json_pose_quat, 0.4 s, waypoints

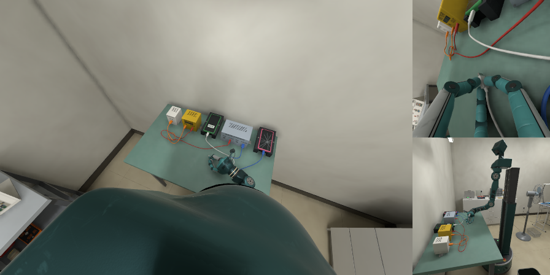R 402 178 18, 20 83 -52, -12 -50 -86, 9, tips 0 -10 153, 13 7 152, -12 7 153. Base. Head 30 57. Camera 90 35 783, 47 27 -84, 50 -87 0
{"arm": {"position": [0.402, 0.178, 0.018], "rotation": [0.487, -0.865, 0.102, -0.058], "gripper": 0.009, "thumb": [0.000, -0.010, 0.153], "index": [0.013, 0.007, 0.152], "middle": [-0.012, 0.007, 0.153]}, "base": [0.000, 0.000, 0.000], "head": [0.522, 0.995]}

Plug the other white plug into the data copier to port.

{"arm": {"position": [0.402, 0.177, 0.019], "rotation": [0.490, -0.864, 0.100, -0.059], "gripper": 0.000, "thumb": [0.000, -0.002, 0.148], "index": [0.000, 0.000, 0.146], "middle": [0.001, 0.000, 0.146]}, "base": [0.001, 0.000, 0.000]}
